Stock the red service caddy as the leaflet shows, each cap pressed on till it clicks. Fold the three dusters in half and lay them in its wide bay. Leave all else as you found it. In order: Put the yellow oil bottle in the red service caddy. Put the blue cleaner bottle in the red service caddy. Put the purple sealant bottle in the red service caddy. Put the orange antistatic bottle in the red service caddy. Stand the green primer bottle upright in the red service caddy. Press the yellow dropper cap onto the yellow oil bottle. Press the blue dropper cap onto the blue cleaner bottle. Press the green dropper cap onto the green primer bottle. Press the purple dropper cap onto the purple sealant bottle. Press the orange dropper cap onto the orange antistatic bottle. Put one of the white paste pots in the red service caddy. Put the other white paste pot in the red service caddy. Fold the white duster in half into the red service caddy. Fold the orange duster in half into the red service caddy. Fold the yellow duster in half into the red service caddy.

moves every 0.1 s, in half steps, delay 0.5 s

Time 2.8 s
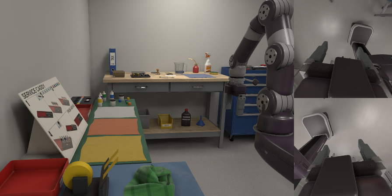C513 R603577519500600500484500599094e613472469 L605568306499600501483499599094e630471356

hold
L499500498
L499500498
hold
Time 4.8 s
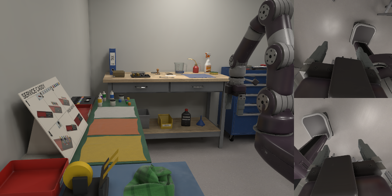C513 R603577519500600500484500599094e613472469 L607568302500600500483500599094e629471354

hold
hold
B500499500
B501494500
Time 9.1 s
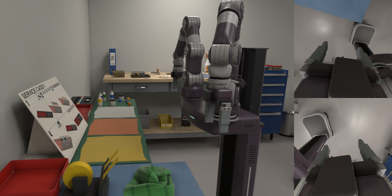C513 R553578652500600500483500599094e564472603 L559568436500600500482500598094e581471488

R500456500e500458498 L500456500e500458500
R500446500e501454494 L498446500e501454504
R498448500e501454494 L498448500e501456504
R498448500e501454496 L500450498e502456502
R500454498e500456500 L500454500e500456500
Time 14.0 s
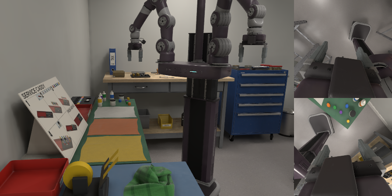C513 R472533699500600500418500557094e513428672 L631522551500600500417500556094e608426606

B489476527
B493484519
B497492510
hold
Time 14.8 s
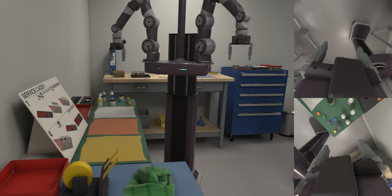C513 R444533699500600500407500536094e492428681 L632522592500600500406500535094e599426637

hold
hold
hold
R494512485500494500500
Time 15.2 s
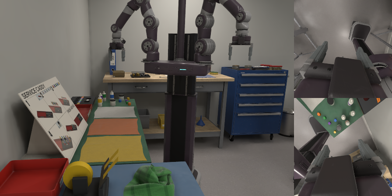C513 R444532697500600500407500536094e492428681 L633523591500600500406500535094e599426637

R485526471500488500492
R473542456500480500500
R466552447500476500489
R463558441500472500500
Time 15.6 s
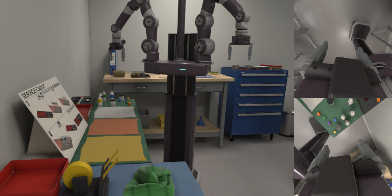C513 R444533698500600500407500536094e492428681 L632523591500600500406500535094e599426637

R465558440498472501495
R467556440499472503500
R467556440499472503495
R468556441498472501500
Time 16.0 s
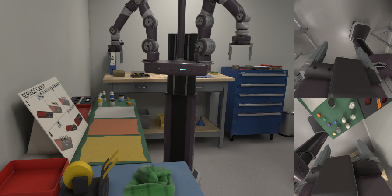C513 R440539691500600500404500526082e483430681 L633523591500600500406500535094e599426637

R467554444498474501500
R473544456498480501500
R483528470499486503500
R493510486
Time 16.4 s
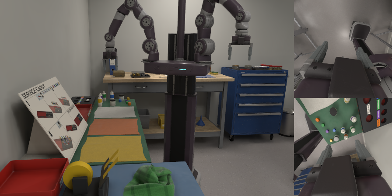C513 R433551679500600501400500507072e470437677 L632523591500600500406500535094e599426637

hold
hold
R502500499500500500500
R500500500
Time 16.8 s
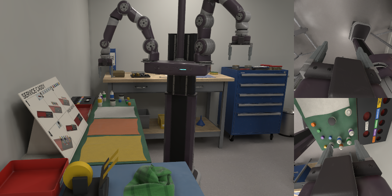C513 R426562669501600500400501491072e460444672 L632523591500600500406500535094e599426637

hold
hold
hold
R503498501
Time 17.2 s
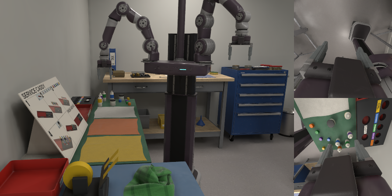C513 R426562668500600500401500489072e460444671 L633523591500600500406500535094e599426637

R503496501
hold
hold
hold
R498512490500500500496
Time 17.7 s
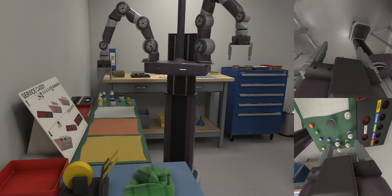C513 R426563668500600500401500489072e460444671 L632523591500600500406500535094e599426637

R494526477500500500491
R488540466
R485548459500500500495
R483554455
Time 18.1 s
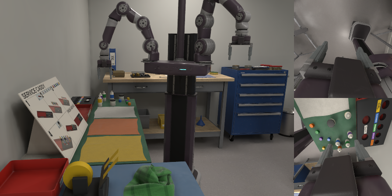C513 R426562668500600500401500489072e460444671 L632523591500600500406500535094e599426637

R483554453500500500494
R483552453
R486550456
R490538467
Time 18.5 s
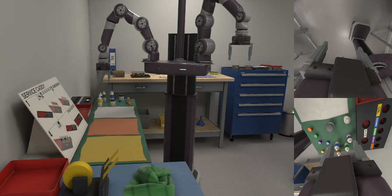C513 R424570662500600500401500489058e454450667 L632523591500600500406500535094e599426637

R494524479
R497510491
hold
R500498500
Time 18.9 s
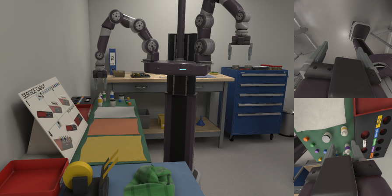C513 R420581652501600501401501489052e447460659 L632523591500600500406500535094e599426637

hold
R502500499498500501495
R502510499
R502520499499500503495
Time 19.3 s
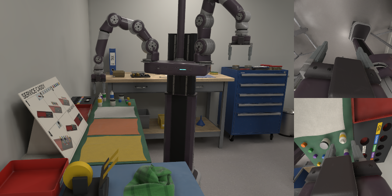C513 R419585649501600501401501489052e446463657 L632523591500600500406500535094e599426637

R501532497
R502540495
R501546497
R500544500
R503534501
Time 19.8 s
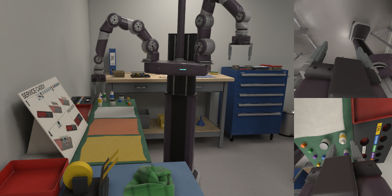C513 R419586649500600500401500489041e445465657 L632523591500600500406500535094e599426637

R503520501
R502508499
hold
hold
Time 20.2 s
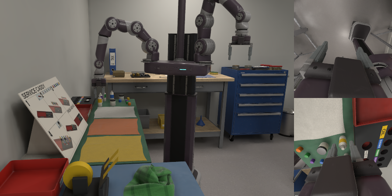C513 R419595648500600500401500489042e441473656 L632523591500600500406500535094e599426637

R501498502
hold
hold
R502498499500500500495
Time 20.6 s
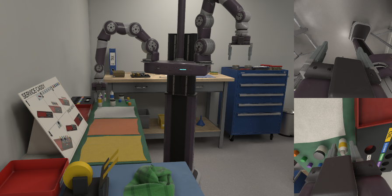C513 R419599648499600500401499489042e440475655 L632523591500600500406500535094e599426637

hold
R501498502500500500495
R501498502
R501498502500500500495
hold
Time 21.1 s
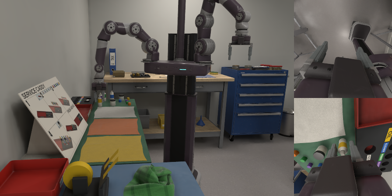C513 R419599648499600500401499489040e440475655 L632523591500600500406500535094e599426637

R502498499500500500495
hold
R502498499500500500495
hold
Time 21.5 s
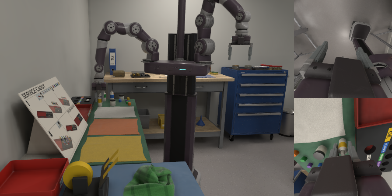C513 R419599648499600500401499489027e440475655 L632523591500600500406500535094e599426637

hold
R501478502
R501456502
R492440501
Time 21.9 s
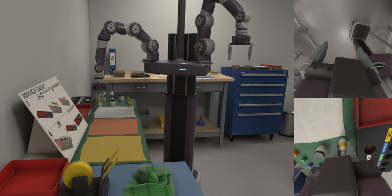C513 R419599648500600500401499489027e440475655 L632523591500600500406500535094e599426637

R480438499
R452456492
R428480488
R412496486
R408500487500500500500
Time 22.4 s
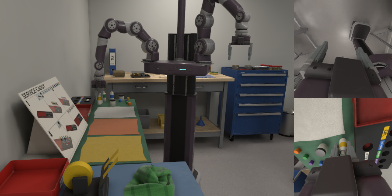C513 R418592648499600500401499489027e443469656 L632523591500600500406500535094e599426637

R408500487
R408498487
R410498486
R413500485
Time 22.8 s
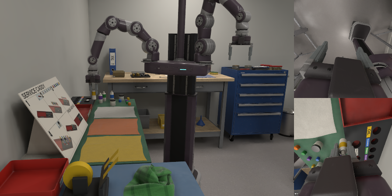C513 R405586646500600500401500489027e441470657 L633523591500600500406500535094e599426637

R441506490
R471512496
R491510499
R500502500
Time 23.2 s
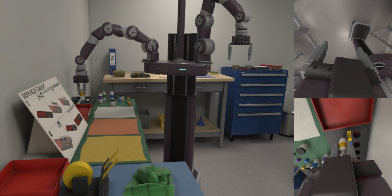C513 R386586643501600500401501489027e434481657 L632523591500600500406500535094e599426637

hold
hold
hold
R502500499
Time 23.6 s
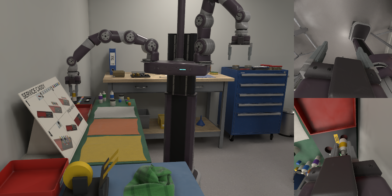C513 R377589642500600500401500489027e431489657 L632523591500600500406500535094e599426637

R502502499
R501504497
R499506496
R499506498
R500506500
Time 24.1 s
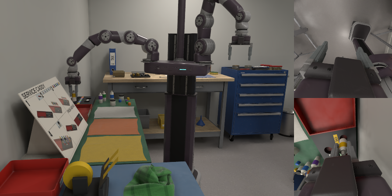C513 R377588642500600500401500489027e431489656 L632523591500600500406500535094e599426637

R503508501
R503508501
R502508499
R502508499
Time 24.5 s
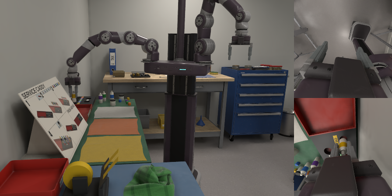C513 R377590641500600500401500489027e431492656 L632523591500600500406500535094e599426637

R503508501
R503508501
R503508501
R503508501
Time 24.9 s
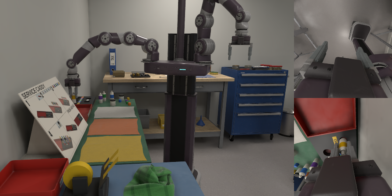C513 R377592641500600500401500489027e431493656 L632523591500600500406500535094e599426637

R503508501
R502508499
R502508499
R503508501
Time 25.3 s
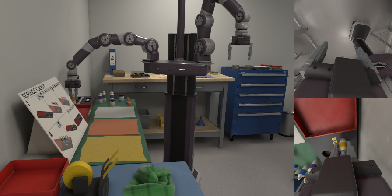C513 R377595641500600500401500489027e431495656 L632523591500600500406500535094e599426637

R503506501
R503506501
R502508499
R503498501
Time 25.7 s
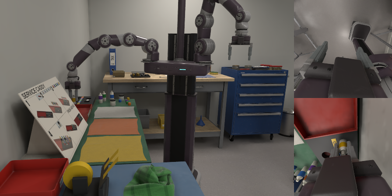C513 R377597641500600500401500489027e430497656 L632523591500600500406500535094e599426637

hold
R500498500
hold
hold
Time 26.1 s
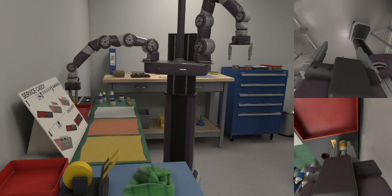C513 R377598641500600500401500489027e430498656 L633523591500600500406500535094e599426637

hold
R503498501500500500516
hold
hold
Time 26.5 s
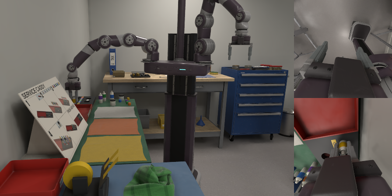C513 R377598641500600500401500489027e430498656 L632523591500600500406500535094e599426637

hold
R502494499
R502484499
R503470501
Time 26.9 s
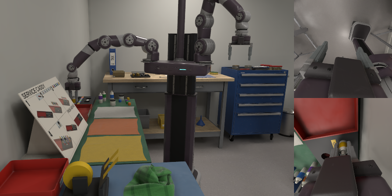C513 R377598641500600500401500489043e430498656 L632523591500600500406500535094e599426637

R503454501
R503448501
R503458501
R503474501
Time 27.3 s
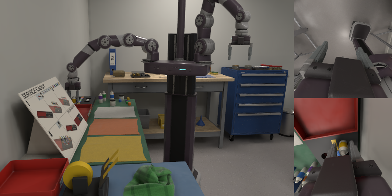C513 R377597641500600500401500489042e430497656 L632523591500600500406500535094e599426637

R503486501
hold
hold
R503496503
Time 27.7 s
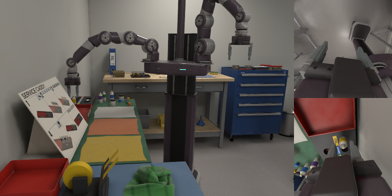C513 R377588641500600500401500489042e431490656 L632523591500600500406500535094e599426637

R519486512
R539476524
R559470540
R576474551502500499500
R586482560
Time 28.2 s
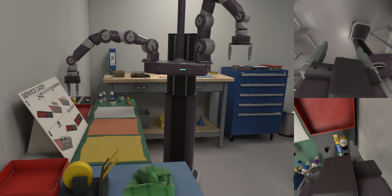C513 R377587641500600500401500489042e432488656 L632523591500600500406500535094e599426637

R587492564
R588496566
R587498564
R585498565
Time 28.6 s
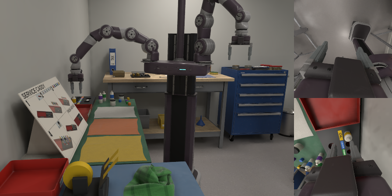C513 R385583647500600500401500489042e436475660 L632523591500600500406500535094e599426637

R585498565
R585498565
R585502565
R582514561
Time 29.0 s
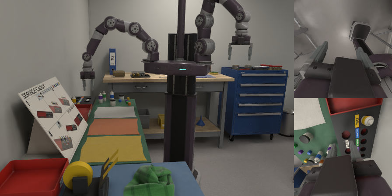C513 R403581660499600500401499489042e442464667 L632523591500600500406500535094e599426637

R576526555
R559526540
R537520525
R517510513
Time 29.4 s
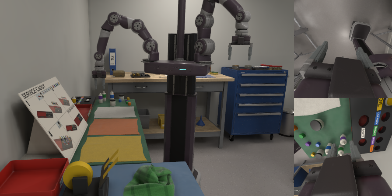C513 R421581673500600500401500489042e448458675 L632523591500600500406500535094e599426637

R506502504
hold
hold
R500508500
